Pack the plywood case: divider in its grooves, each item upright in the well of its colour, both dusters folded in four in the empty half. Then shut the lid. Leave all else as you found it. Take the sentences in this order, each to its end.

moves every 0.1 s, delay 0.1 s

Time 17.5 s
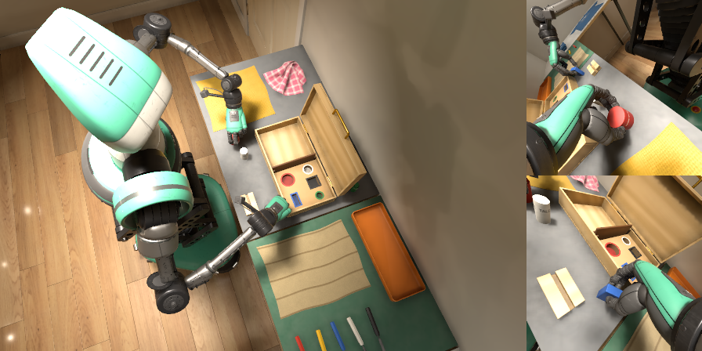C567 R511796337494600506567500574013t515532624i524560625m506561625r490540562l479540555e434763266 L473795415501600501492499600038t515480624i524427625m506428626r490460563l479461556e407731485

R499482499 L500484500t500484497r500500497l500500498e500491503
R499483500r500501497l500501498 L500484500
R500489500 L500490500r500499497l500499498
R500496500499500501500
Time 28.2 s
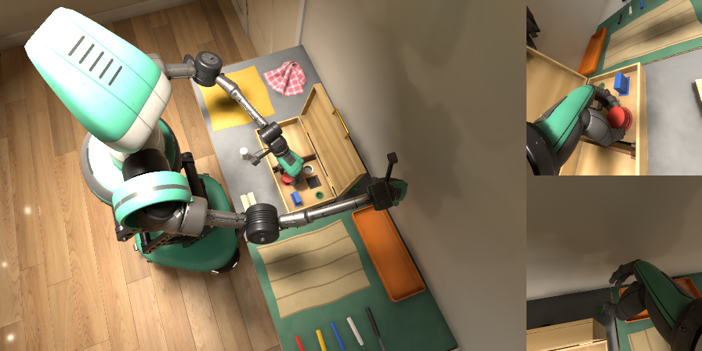C567 R598751346490582556597522486038t515520624i524573625m507574625r490540566l478539560e501735310 L526794369500600500424500565041t514482625i524426625m505427626r490457556l478458551e453739450

Lt500506500i500493500m500493500r500501502l500501501
Lm501493500r500501504l501502505
Lt501504500l500501503
Lr500501506l501502505
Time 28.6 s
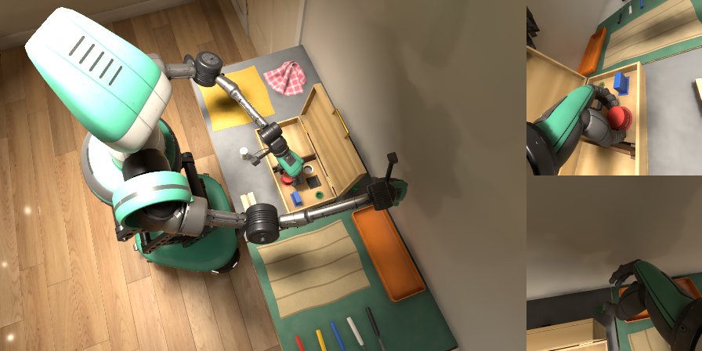C567 R598751346489582556597522486038t515520624i524573625m507574625r490540566l478539560e501735310 L526794369500600500424500565052t514487625i524420625m505420626r490458558l478459553e453740450

Li499499500r500501505l501501504
Lr500501505
Lr500500502l500500502
L500498500r500500501
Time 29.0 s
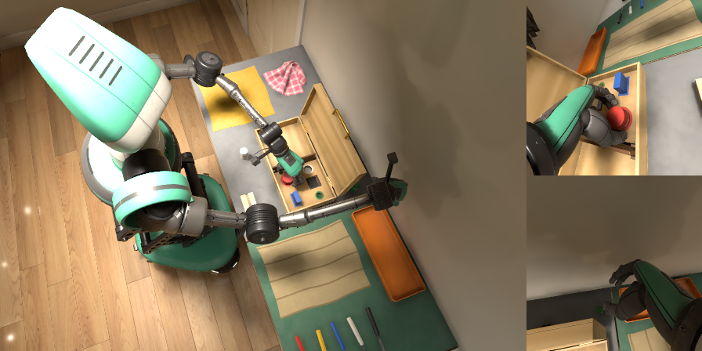C567 R598751346490582556597522486038t515520624i524573625m507574625r490540566l478539560e501735310 L526794369500600500424500565055t515488625i524419625m506419626r490460565l479461558e453739450

L500497500l500500501
L500496500
L499495500
L499493500
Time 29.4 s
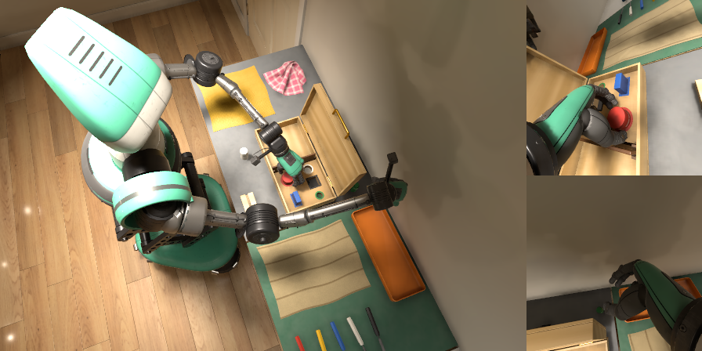C567 R598751346490582556597522486038t515520624i524573625m507574625r490540566l478539560e501735310 L526793369500600500424500565055t515488625i523419625m506419626r490460566l478461559e453739450

L499489500500499500500
L498481500500495500500
L496476501499491500500t500496500i500504500m500505500
L493480503498487501500t500490500i500509500m500510500
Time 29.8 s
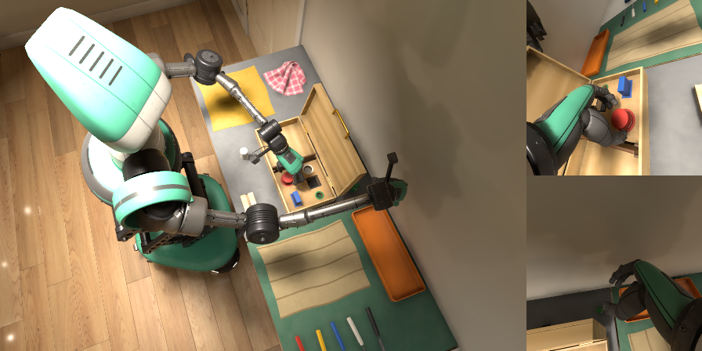C567 R599751346489582556596522486038t515520624i524573625m507574625r490540566l478539560e501735310 L525788369500600500422500562055t515488625i523419625m506419626r490460566l478461559e453738451

L491487507498483501500t500488500i500512500m500513500
L489491510498482501500t500489500i500511500m500506500e494500510
L487493513498482501500t500496500i500505500m500506499
L485495516498481501500t500496500i500503500
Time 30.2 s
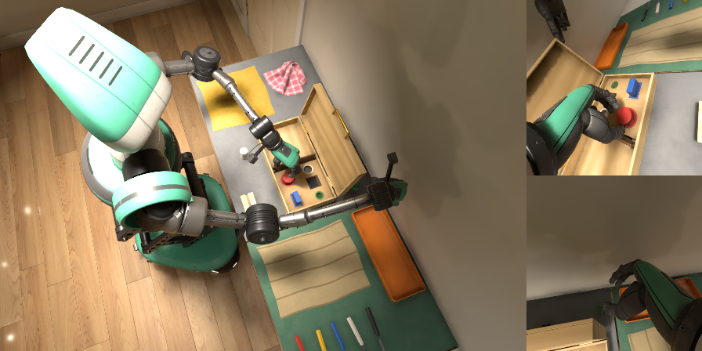C567 R598751346489582556596522486038t515520624i524573625m507574625r490540566l478539560e501735310 L522781372500600497409501542032t515477625i523430625m506430626r490460566l478461559e451737454

L485496518498481500500t500498499
L485497518499482500500t500499500m500501500
L485500516499482501500t500497500i500501500m500501500
L486502514498482501500t500501500m500500501
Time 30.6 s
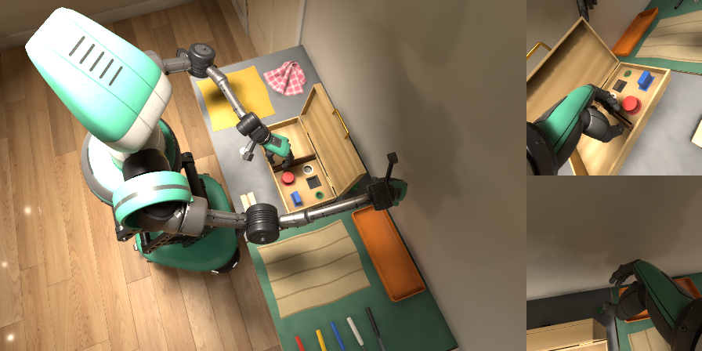C567 R598751346489582556597522486038t515520624i524573625m507574625r490540566l478539560e501735310 L515780379501600494401502515025t515473624i523433625m506434625r490460566l478461559e446740459

L487504512498482501500t500499500e494505503
L489507510499482501500
L490511507499482501500m500500499
L491515504499482501500
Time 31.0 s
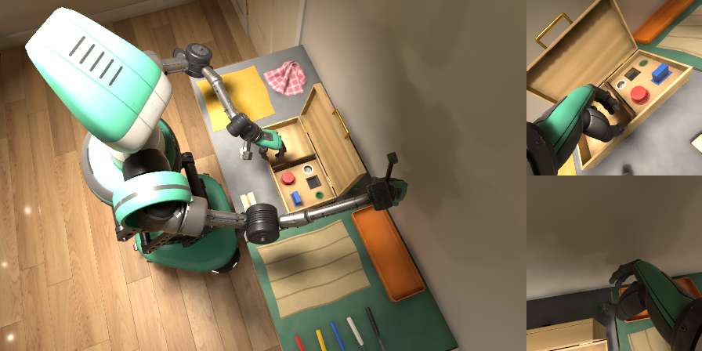C567 R598751346489582556596522486038t515520624i524573625m507574625r490540566l478539560e501735310 L510781385502600491401501487024t515473624i523434625m506434626r490460566l478461559e443742461

L493514501499485500500
L497508500499492500500
hold
hold
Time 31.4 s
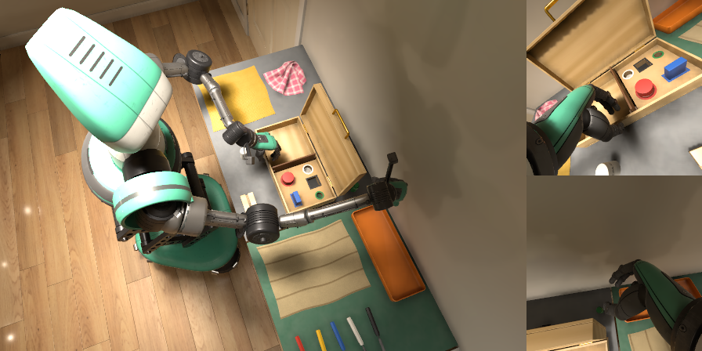C567 R598751346490582556597522486038t515520624i524573625m507574625r490540566l478539560e501735310 L507787386504599490406500467024t515472624i523434625m506434625r490460566l478461559e442747458

L500509500501500500500i500501500
L500517500t500496499i500502500m500501500
L500519500501500501500t501488497i500505499m500505499r500500498l501500498
L500517500t500496500i500504500m500504500r500500501l501500500
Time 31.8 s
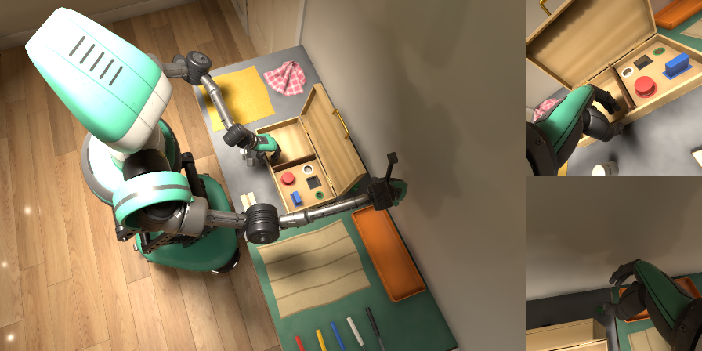C567 R598751346490582556597522486038t515520624i524573625m507574625r490540566l478539560e501735310 L507790386504600491406501466022t515471624i523435625m506434625r490460566l478461559e441748458

L500510500t499499501i500504500m500504501r500500501l500500501
Lt499501502i500503501m500503501e501498501
Lt499498500i500504500m500504500
Lt500495500i500505500m500505500
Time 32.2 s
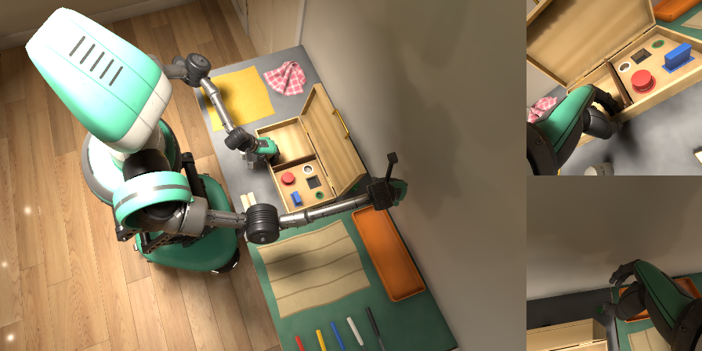C567 R598751346490582556596522486038t515520624i524573625m507574625r490540566l478539560e501735310 L507795386503600491406500466013t515467624i523440625m506439625r490460566l479461560e441749457

Lt500495500i500506500m500505500
L499499499t500496500i500505500m500505500
L495500497500499500500t500501500i500501500m500506500
L490500494500498500500t501491497i499506498m500504498r500500499l501500499
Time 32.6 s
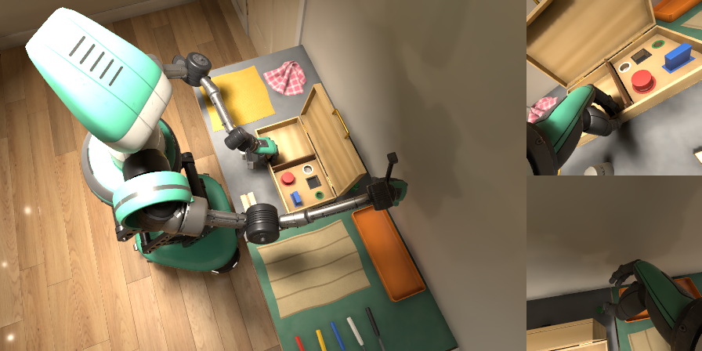C567 R599751346490582556596522486038t515520624i524573625m507574625r490540566l478539560e501735310 L507795386503600491406500466004t515463625i524444626m506444626r490460566l478461560e441749457

L486500492500498500500t502482493i498511496m499509495r500500497l501500497
L484501490500498500500t503476489i496516493m499514491
L483501490m499516491r500500497l501500497
L482500490500499501500t502481491i496518492r500500497l501500498
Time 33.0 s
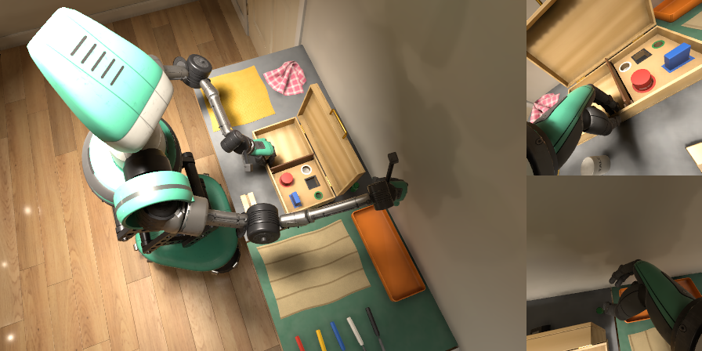C567 R599752346489582556596522486038t515520624i524573625m507574625r490540566l478539560e501735310 L504795384504600492407501463001t516457623i525442627m507442627r490460564l479461557e440751456

L482500491500498501500t502482492r500500497l500500498
L484500492499498501500r500500497l500500498
L488500494r500500497l500500498
L492500496500500501500
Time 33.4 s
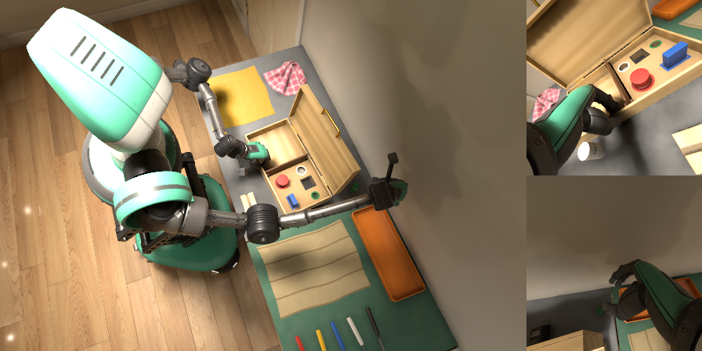C567 R599752346489582556596522486038t515520624i524573625m507574625r490540566l478539560e501735310 L499795381505600492408501460000t517457623i525442627m509442626r490460560l479461555e440753454

Lr500499498l500499498
hold
L497500499t500485494i497513495m497511495
L500500500t500495498i499504499m499503499r500501500l500501501
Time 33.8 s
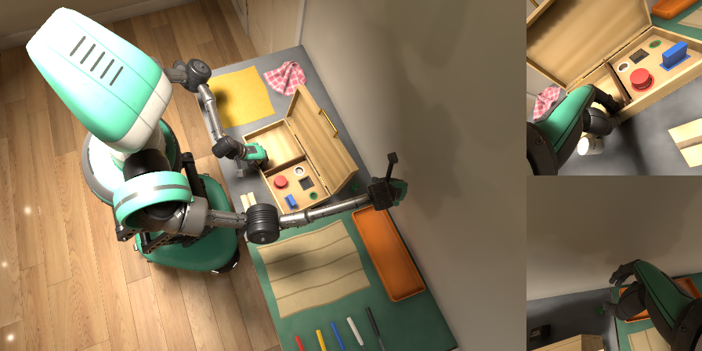C567 R599751346489582556596522486038t515520624i524573625m507574625r490540566l478539560e501735310 L497795380504600492408501460000t517458623i525442626m509443626r490459558l479460552e440753453

L502500502t500500499i500499500m501499500r500501501
L503500502t500500499i500498500m501498500
L503500502t500500499i500497500m501497500
L502498501t500501500i500497500m500497500
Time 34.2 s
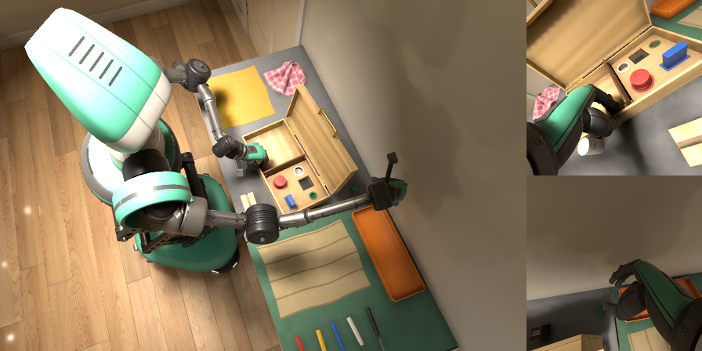C567 R598751346490582556597522486038t515520624i524573625m507574625r490540566l478539560e501735310 L497795381504600492408500460005t517461623i525441626m509442626r491460559l478461553e440753454

L501496501t500504500i500494500m500495500r500500501l500500501
L501491500t499510500i499494499m499494499r500500502l500500502e504494501
L500485501t499511500i499496499m498495499r500499504
L500478506498501500500t499506501m498498500r500499504l501500502
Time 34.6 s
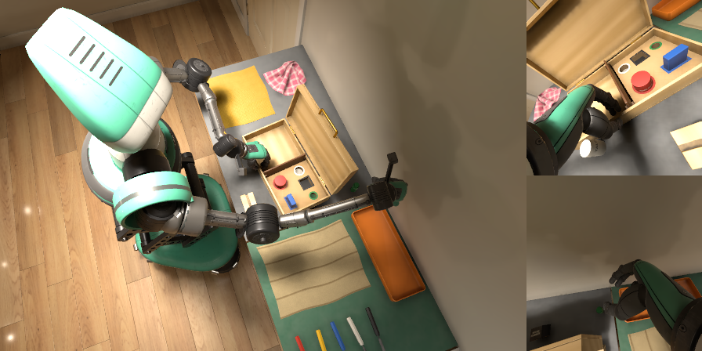C567 R599751346490582556596522486038t515520624i524573625m507574625r490540566l478539560e501735310 L498793381504600492408500460015t516466623i524436626m509436626r491460560l478461554e441752454

L502472515496502500500t500503501i500498500m499498500r500500504
L504471530492504500500t500506501i500493500m499493500l500500502
L506473543488505500500t500512500i500488500m499488500r499500502l500500502
L507475550486506500500t500516500i500485500m500484500e459477547
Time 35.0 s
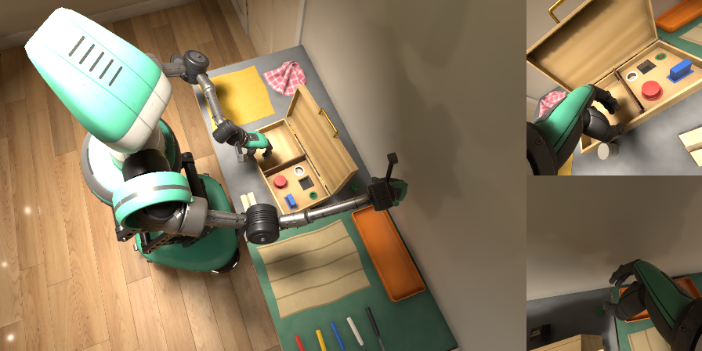C567 R599751346489582556596522486038t515520624i524573625m507574625r490540566l478539560e501735310 L499782388504599485407498463028t515474624i524432625m507432625r491460564l479461556e437748462

L508478551486506500500t500513500i500488500m500488500r500500501l500500502e457474542
L509479551487506500500t500507500
L510480551487506500500i500498500
L511482551486506500500
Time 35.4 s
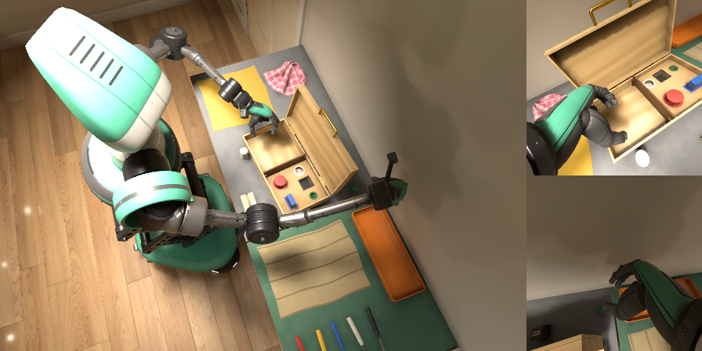C567 R598751346489582556597522486038t515520624i524573625m507574625r490540566l478539560e501735310 L503772409501594465404491473059t515490625i524416625m506416625r490460566l478461559e419737480

L512482551486506500500
L516482551486506499500
L520483549486506499500
L525484546486506500500
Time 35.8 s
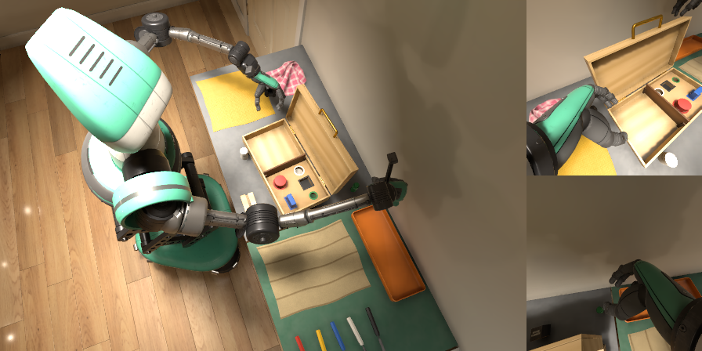C567 R598751346490582556597522486038t515520624i524573625m507574625r490540566l478539560e501735310 L508764430497584447402487484060t515491624i524416625m506416625r490460566l478461559e407730486

L530484542486507500500
L535486538486508500500
L538487535487508499500
L535489529489506499500
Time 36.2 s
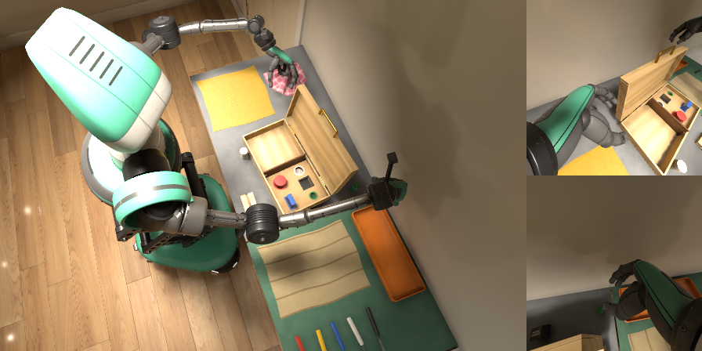C567 R598751346490582556597522486038t515520624i524573625m507574625r490540566l478539560e501736310 L521756449491571430401485498060t515491624i524416625m506416625r490460566l478461559e418732482

L529492522491505500500
L516496512
L505499504
hold
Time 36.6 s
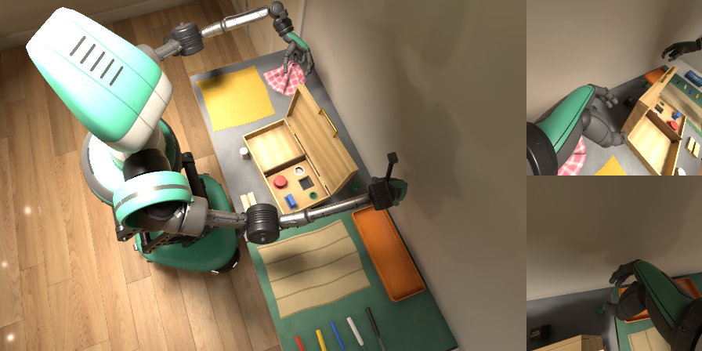C567 R599752346490582556596522486038t515520624i524573625m507574625r490540566l478539560e501736310 L533752458485561422401486508060t515491624i524416625m506416625r490460566l478461559e436729474

L499500501
L499500501500500500500
L500500500
R500502500 L500503500
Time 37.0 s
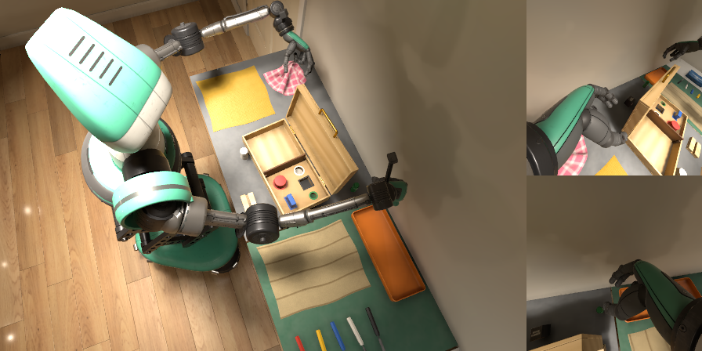C567 R598751346490582556597522486038t515520624i524573625m507574625r490540566l478539560e501735310 L533752458485561422401486508060t515491624i524416625m506416625r490460566l478461559e436729474

R500509500e501510501 L500509500e502514498
R500517500e502521502 L500517500e503528498
R501525500500500501500e503529502 L501525500500500501500e503536498
R502528500e503531502 L502528500e504538498
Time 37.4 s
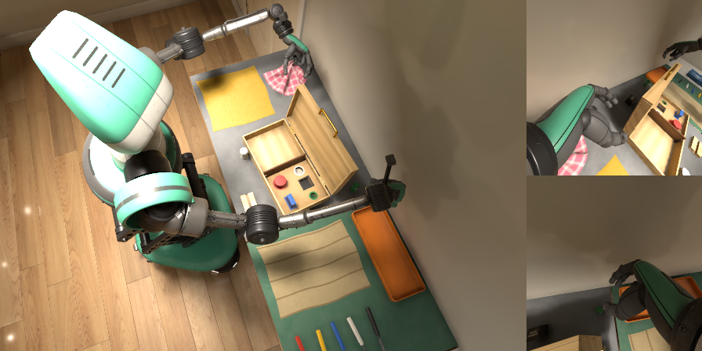C567 R598756346489582556596522486038t515520624i524573625m507574625r490540566l478539560e501740310 L533756458485561422401486508060t515491624i524416625m506416625r490460566l478461559e437735473

R501527500e503531501 L501526500e503536499
R499521499e503530500 L499520500499500500500e502532501
R499517499e504528500 L499517500e502530502
R499519499e504528501 L499519500e502531502
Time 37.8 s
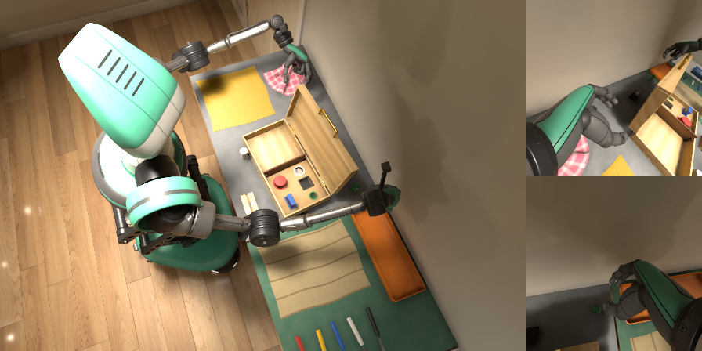C567 R599767346489582556596523486038t515520624i524573625m507574625r490540566l478539560e503754311 L533768459485561422401485508060t515491624i524416625m506416625r490460566l478461559e438751473

R500519500e505528501 L500519499e502531502
R500518500e505528501 L500518499e502531502
R500517499e505528500 L499518500e503532501
R499513499e506527500 L499514500e504531501
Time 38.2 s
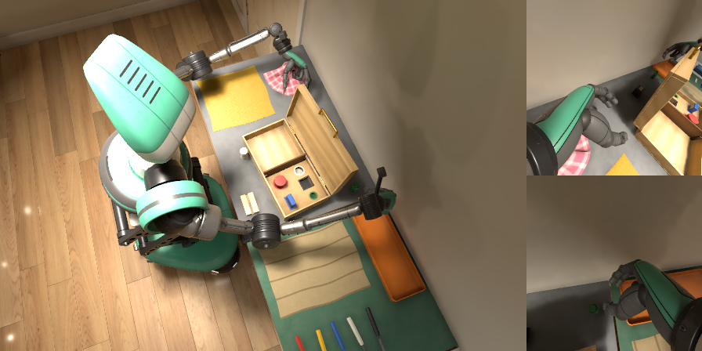C567 R599776346489582556596523486038t515520624i524573625m507574625r490540566l478539560e504767311 L533777458485561422401486508060t515491624i524416625m506416625r490460566l478461559e439765473

R499506499e507523501 L499506500500500499500e505526501
R499499500501500499500 L499498500e504514500
R499496500
hold
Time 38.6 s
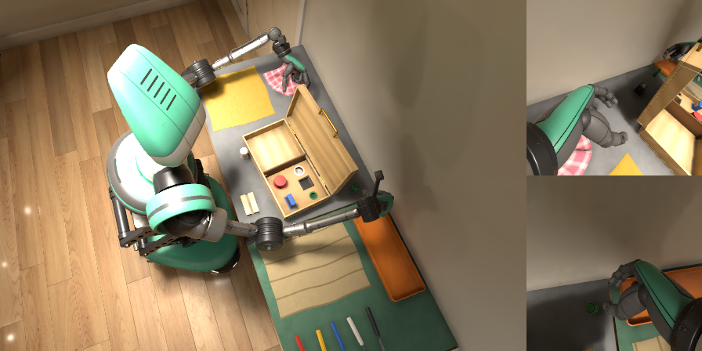C567 R599780346489582556596522486038t515520624i524573625m507574625r490540566l478539560e507776311 L533780459485561422401486507060t515491624i524416625m506416625r490460566l478461559e440776474

hold
hold
L511506492498499502500
L520510483496497504500
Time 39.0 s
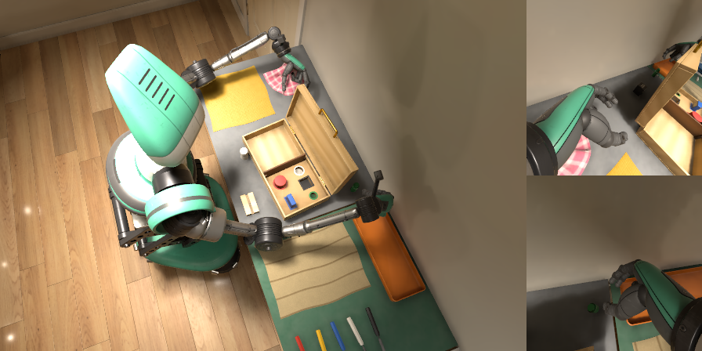C567 R598779346490582557597522486038t515520624i524573625m507574625r490540566l478539560e506776311 L533780458486561422401486508060t515491624i524416625m506416625r490460566l478461559e440775474

L525512477496496505500
L526512474496496505500
L524512472496497504500
L521512471497498503500
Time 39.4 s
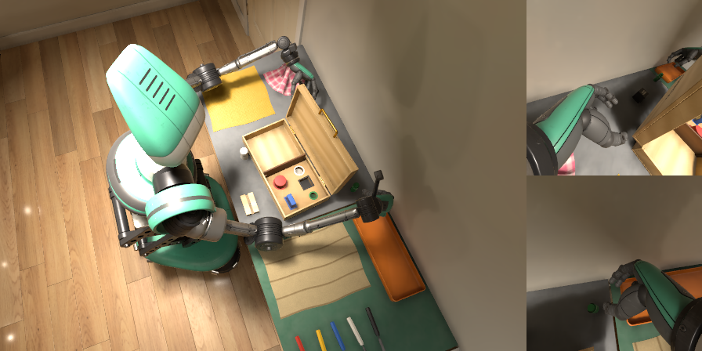C567 R599779346490582557597522486038t515520624i524573625m507574625r490540566l478539560e506776311 L543784449485555418402480504060t515491624i524416625m506416625r490460566l478461559e448775468

L518510471
L516508471500499500500
L514508471500499500500
L513508471
